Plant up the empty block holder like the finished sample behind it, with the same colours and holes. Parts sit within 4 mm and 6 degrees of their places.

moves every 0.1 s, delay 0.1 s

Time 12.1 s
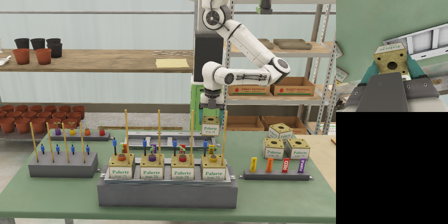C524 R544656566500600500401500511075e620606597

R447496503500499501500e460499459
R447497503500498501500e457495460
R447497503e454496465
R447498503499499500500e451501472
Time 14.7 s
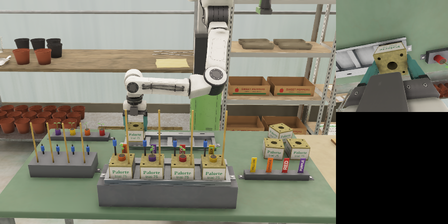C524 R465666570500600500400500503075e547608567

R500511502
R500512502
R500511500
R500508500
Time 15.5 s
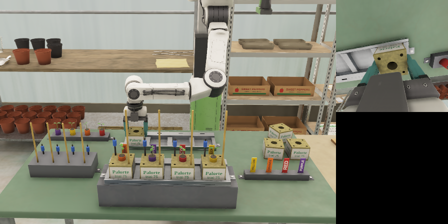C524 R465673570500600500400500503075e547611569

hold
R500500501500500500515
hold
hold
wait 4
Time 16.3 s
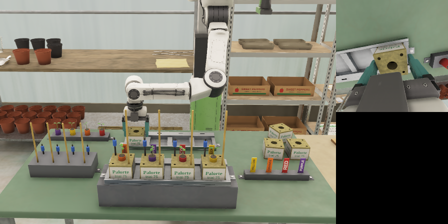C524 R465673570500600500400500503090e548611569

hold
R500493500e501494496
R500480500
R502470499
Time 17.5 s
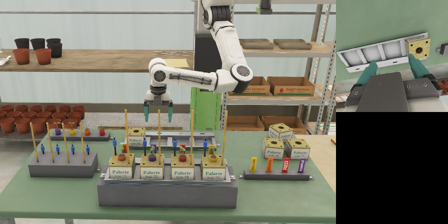C524 R493653566499600500400499505090e572604565

R555497492500502499500e552494516
R555497492e552493519
R555497491500502500500e552492523
R555498491e549489525
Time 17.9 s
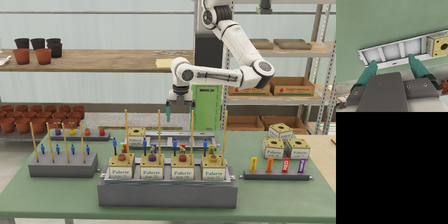C524 R516651562499600499400499508090e595602572

R555500492501502499500
R555500492
R554500492500501500500
R555500491500502500500
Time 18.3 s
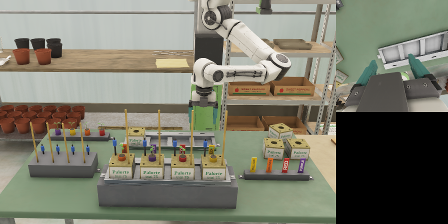C524 R540651558499600500401499510090e616598584

R555502491e534484533
R555502492500501499500
R554503492500502499500
R554504492
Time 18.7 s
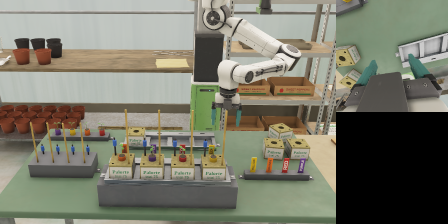C524 R563652554500600500401500513090e631592598

R555505491500501500500
R554506492500501500500e516488528
R554507492500502500500
R553509492
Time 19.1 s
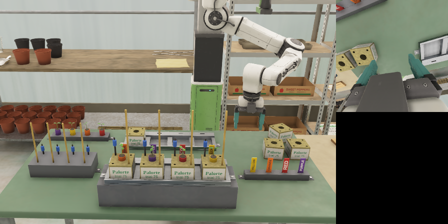C524 R586654550500600500401500515090e639587612

R552511492500501500500
R547514493500501499500
R538516494500501499500
R525517496e501502504
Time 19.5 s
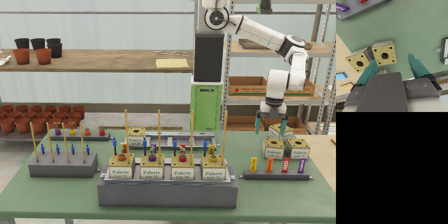C524 R607660547500600501401500517090e642586620

R513516498
R504511500
R500505500
hold
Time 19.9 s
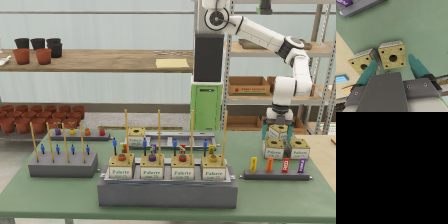C524 R612666546500600501402500517090e642587621

hold
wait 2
R499504501500501500500
R497510502500502500500
R498515501
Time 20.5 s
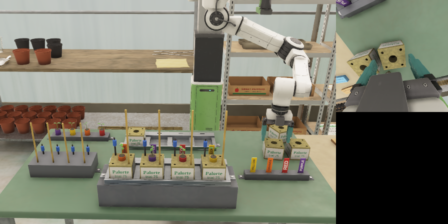C524 R612667546500600500402500518090e642588621

R499517500
R500515500
R500511500
hold
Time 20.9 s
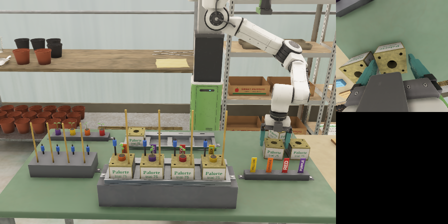C524 R611674546500600500402500519090e640592620

R500501501
hold
hold
R500500500500500500481
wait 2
R500499500
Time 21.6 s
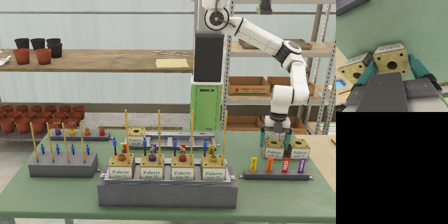C524 R612674547500600500402500519090e640592621

hold
hold
hold
hold
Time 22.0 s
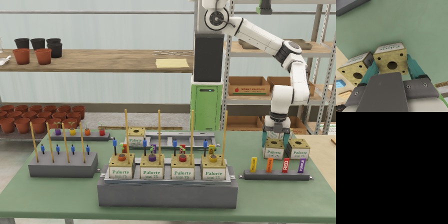C524 R612674547500600500402500519075e640592621

R500498500
R498488500
R493477501
R478472504e505487498
R462474507500499500500e502490493
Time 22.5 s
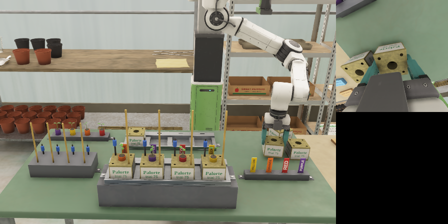C524 R610670547500600500402500519075e641590621

R452478508500498500500e498497488
R450483509500498501500e495502485
R448488509500498501500
R448490509500498500500
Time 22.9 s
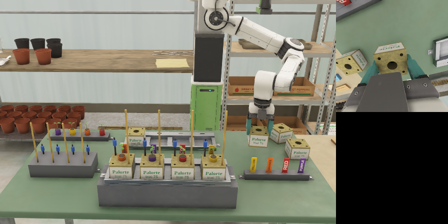C524 R592660550500600500401500517075e640588616

R447491510500498500500
R447493510500498500500
R447494510500498500500e480510469
R447495509501498500500e477510467
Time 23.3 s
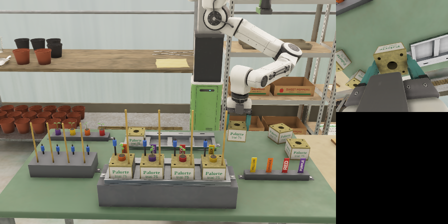C524 R570656554500600500401500514075e634593606

R447496509500498501500e473513468
R447497510500498501500e469515469
R447497510500498500500e465515468
R447498509500498500500e461514468
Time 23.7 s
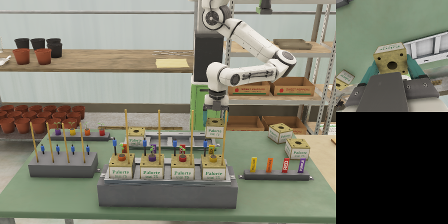C524 R547655559500600500401500511075e623598592

R447500510500498501500e459515472
R447501510500498501500e456513473
R447502509500498500500
R447503509500498500500
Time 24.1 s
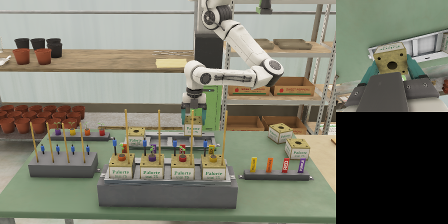C524 R524655563500600500400500507075e605604580

R447505510500498500500
R448507510499498501500
R453510508e456507489
R461513507500499501500e463505493
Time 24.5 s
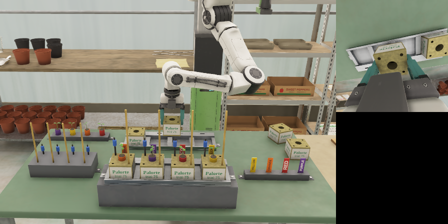C524 R502657567500600500400500504075e584609572

R475515504
R487517503
R495512501
R499505500
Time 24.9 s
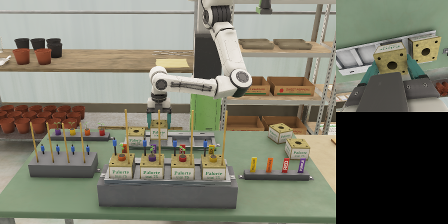C524 R490663569499600500400499503075e573612571

R500501500
hold
hold
hold
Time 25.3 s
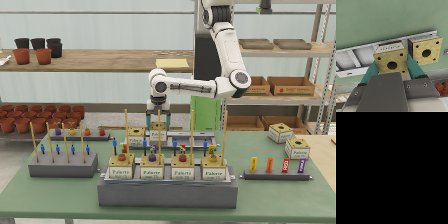C524 R490665569499600500400499503075e573613571

hold
R500503500500500499500
R500506500
R499510501
R500512501
R500512501
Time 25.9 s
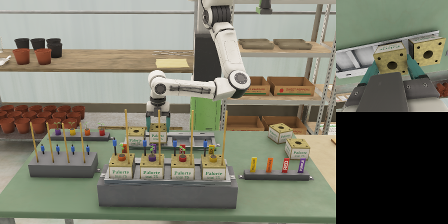C524 R489668569500600500400500503075e572613572

R500511500
R500508500
R500504500
R500501500
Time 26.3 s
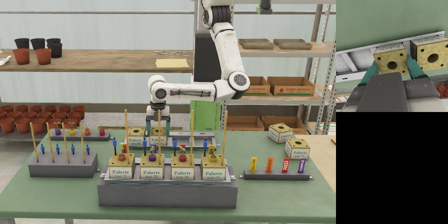C524 R489672570500600500400500503075e572615573

hold
hold
R500500500499500500515
hold
hold
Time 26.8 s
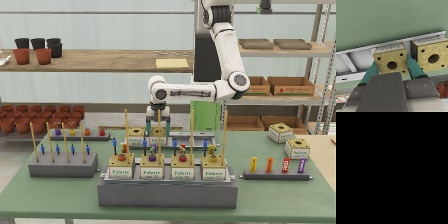C524 R489673570500600500400500504075e572615574

hold
hold
hold
R500493500
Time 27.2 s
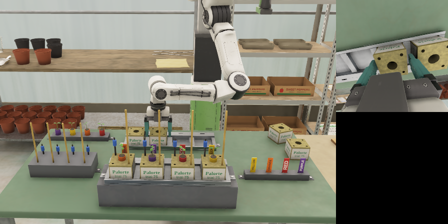C524 R489673570500600500400500504090e572615574

R500481500
R502471500e501489490
R505467500e504486489
R516469499500499500500e514486493
